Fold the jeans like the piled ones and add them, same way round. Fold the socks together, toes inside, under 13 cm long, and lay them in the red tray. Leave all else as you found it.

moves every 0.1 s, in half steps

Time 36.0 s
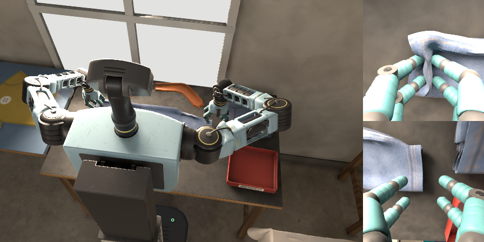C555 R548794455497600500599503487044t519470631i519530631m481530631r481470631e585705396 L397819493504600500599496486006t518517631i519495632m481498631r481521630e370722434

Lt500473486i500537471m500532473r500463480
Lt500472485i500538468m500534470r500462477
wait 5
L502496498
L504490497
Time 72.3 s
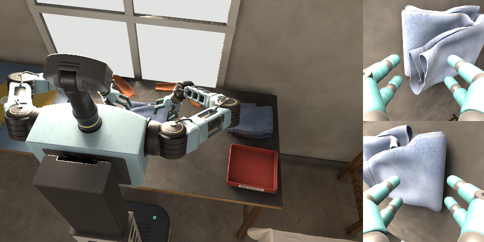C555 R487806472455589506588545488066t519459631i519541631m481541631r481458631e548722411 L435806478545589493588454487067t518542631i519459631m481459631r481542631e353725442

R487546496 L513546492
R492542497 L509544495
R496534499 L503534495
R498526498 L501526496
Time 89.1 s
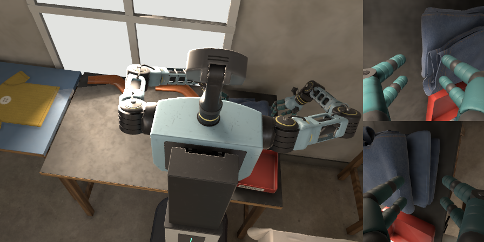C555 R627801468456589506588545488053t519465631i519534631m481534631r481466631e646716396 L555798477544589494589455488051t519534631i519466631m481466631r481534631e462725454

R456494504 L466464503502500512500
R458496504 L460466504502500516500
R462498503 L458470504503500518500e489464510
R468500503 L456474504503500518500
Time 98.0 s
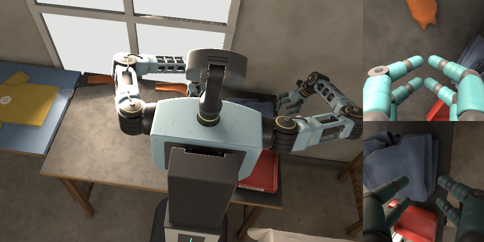C555 R630787467462592506591538483040t519472631i519528631m481528631r481472631e649710392 L528788481516599498596485523009t519516629i519490627m481490627r481510627e451713456

R494458499495506493500 L461500508495456505500
R492470499495506493500 L462500505495456505500t500504501
R488480500497506492500 L461500508495456505500m500496501
R484488498497508492500 L463500507495456505500
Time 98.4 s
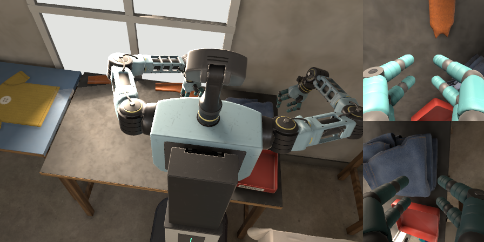C555 R629782468466594505592534479040t519472631i519528631m481528631r481472631e649708391 L523788483514599498588488545027t519521631i519478631m481479631r481521631e447712455

R478492499497508492500 L463498507495456505500
R468494501495510493500 L462498505495456505500e488490498
R460496502495510493500 L463500507495456505500
R452496503495510493500 L463500507495456505500
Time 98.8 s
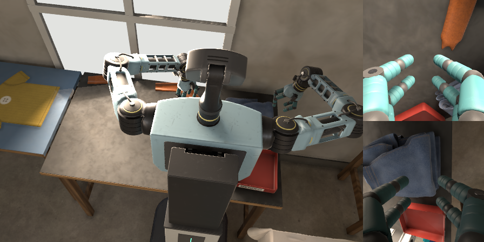C555 R624782468471596504592529472040t519472631i519528631m481528631r481472631e649708392 L516788484512599499571493570027t519522631i519478631m481479631r481521631e443711454

R446496504497510492500 L463500507495454505500
R440496505497510492500 L463500507497454505500
R434496504497512494500 L465500507497456505500
R430496504495512495500 L463500507497456505500
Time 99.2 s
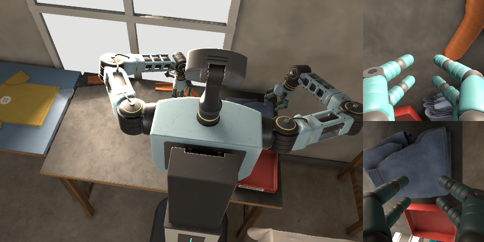C555 R615781469475597504591525466040t519472631i519528631m481528631r481472631e648708395 L510789486510600499553496585027t519522631i519478631m481479631r481521631e440711453

R426498505495512495500 L465500507496456503500
R424498507495512493500e484496543 L463502507496456503500
R422498505497512492500e482500543 L465502507496456503500
R422496505497514494500e480502543 L465502507497454505500
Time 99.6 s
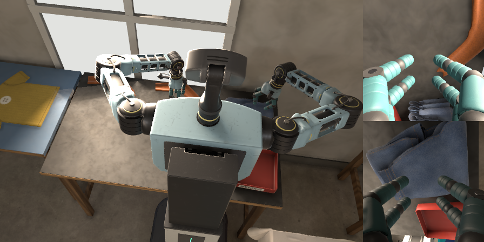C555 R601781470480598503589519458040t519472631i519528631m481528631r481472631e646708401 L504789488508600499526499597027t519522631i519478631m481478631r481521631e436711451

R422496505497514494500e477500548 L465500507497454505500
R422496505497512494500e473502550 L465500507499456504500
R424498507497512494500 L465502509498456502500
R426498507497512494500 L465502509498456502500
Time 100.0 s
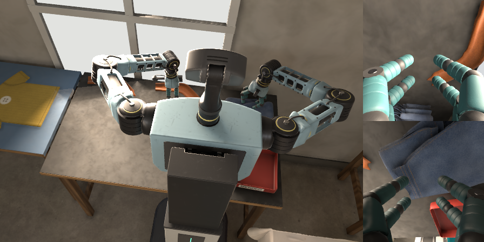C555 R588781472484599502586515451040t519472631i519528631m481528631r481472631e642708409 L498789489506600499499501600027t519522631i519478631m481478631r481521631e433710450

R428498504497514494500 L465502507496454503500
R432498504497512494500 L465500507498456502500
R434500504499512494500 L465500507499456504500
R436504503499512494500 L465502509499456504500
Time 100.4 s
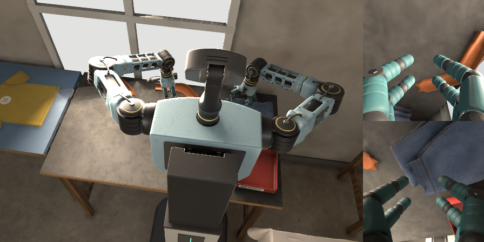C555 R576781473488599502582511444040t519472631i519528631m481528631r481472631e636709417 L492790491505600500472502596027t519522631i519478631m481478631r481521631e430710448

R436506505499512494500 L465502509499454504500
R438508505497512494500 L465504509498454502500
R436510505497512494500 L465504507498456502500
R436514505499514494500 L467504507498456502500
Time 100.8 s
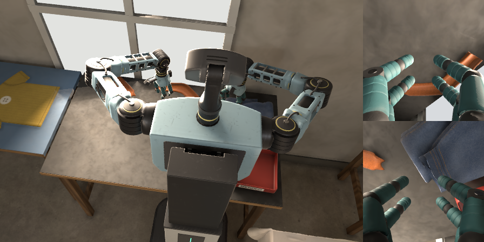C555 R565783474492600501578507438040t519472631i519528631m481528631r481472631e629711424 L486790493504600499448502585027t519522631i519478631m481478631r481521631e428711446

R436516505499514494500 L467504507498456502500
R436518503499512496500 L467504509501454504500
R438520503499512496500 L465504509501454504500e496496499
R438522505499512496500e440508535 L467504509500456502500
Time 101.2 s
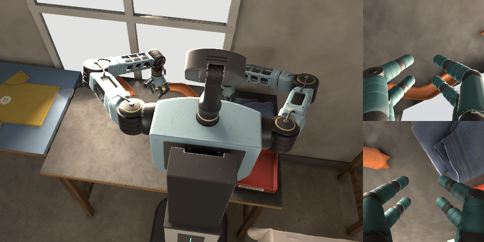C555 R554786475495600500573504432040t519472631i519528631m481528631r481472631e620713431 L480791494502600500426501568027t519522631i519478631m481478631r481521631e426711445

R436522505499512494500e436506534 L467504509500456502500
R436522505501512494500e434512530 L467504509500456502500
R436524505501514494500e435520524 L467506509500456502500
R444522504501512496500e442518519 L471506506500460502500
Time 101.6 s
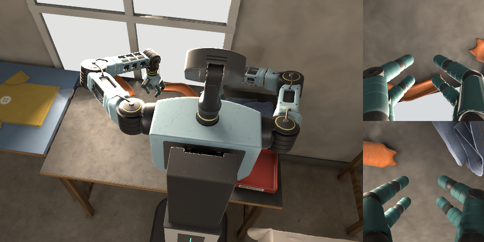C555 R543790476499600500568501427040t519472631i519528631m481528631r481472631e608715436 L474793496501600500411501546027t519522631i519478631m481478631r481521631e424710444

R452520503499510496500e446514516 L475504506500464502500
R464514501500508498500 L480502503500474502500
R474510500 L486500502500482502500
R486506500502504500500 L494500501500490500500
